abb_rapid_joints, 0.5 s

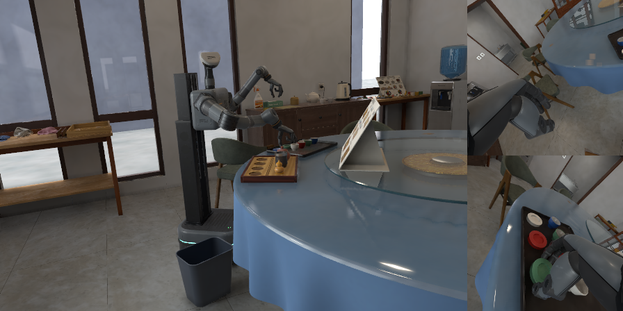R joints 55 55 -71 123 36 -61 60, 527 -28 784, 1 0 -100, 88 47 1, 50, tips 17 12 124, 26 78 124, 6 80 124, -13 40 64. L joints -17 68 60 117 80 -100 10, 375 554 1046, -1 0 -100, -99 -11 1, 22, tips 17 -28 123, 25 -66 125, 6 -66 124, -13 -40 67. Torso joints 525. Base. Camera 820 -2041 1212, -29 93 -23, 96 29 -7
T_ROB_R: MoveAbsJ [54.5,55.2,-71.5,122.8,35.6,-61.4,60.1], vmax, fine, tool0;
T_ROB_R: g_MoveTo 50.4;
T_ROB_R: Set_thumb [16.9,12.2,123.6];
T_ROB_R: Set_index [26.4,78.2,124.3];
T_ROB_R: Set_middle [5.6,80.0,124.3];
T_ROB_R: Set_ring [-13.2,40.2,63.7];
T_ROB_L: MoveAbsJ [-17.2,68.4,60.0,117.4,80.5,-100.2,10.0], vmax, fine, tool0;
T_ROB_L: g_MoveTo 22.1;
T_ROB_L: Set_thumb [17.0,-27.5,123.5];
T_ROB_L: Set_index [25.2,-66.0,124.7];
T_ROB_L: Set_middle [5.6,-66.2,124.4];
T_ROB_L: Set_ring [-13.1,-40.3,66.6];
Set_torso [525.0];
Set_base [0.0,0.0,0.0];

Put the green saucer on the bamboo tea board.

T_ROB_R: MoveAbsJ [58.3,70.5,-64.7,129.8,54.9,-55.5,45.2], vmax, fine, tool0;
T_ROB_R: g_MoveTo 35.3;
T_ROB_R: Set_thumb [17.7,23.8,122.8];
T_ROB_R: Set_index [26.4,72.8,124.0];
T_ROB_R: Set_middle [5.6,72.0,123.3];
T_ROB_R: Set_ring [-13.2,40.7,58.5];
T_ROB_L: MoveAbsJ [-17.1,68.5,60.1,117.4,80.6,-100.4,10.1], vmax, fine, tool0;
T_ROB_L: g_MoveTo 22.5;
T_ROB_L: Set_thumb [16.9,-27.7,123.5];
T_ROB_L: Set_index [25.3,-66.0,124.7];
T_ROB_L: Set_middle [5.6,-66.6,124.1];
T_ROB_L: Set_ring [-13.3,-40.2,66.7];
Set_torso [524.1];
Set_base [0.2,0.0,0.0];
